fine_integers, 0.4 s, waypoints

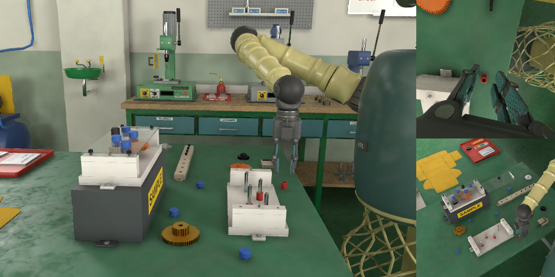R 434 -8 919, -1 0 -100, -96 29 1, 34. Base. Camera 761 1029 1271, -9 -97 -25, -100 8 2
43369,-803,91928,18632,-25224,-157,3431,0,0,0

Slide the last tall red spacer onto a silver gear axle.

43293,-478,87543,18647,-25209,-153,3431,-2,1,3
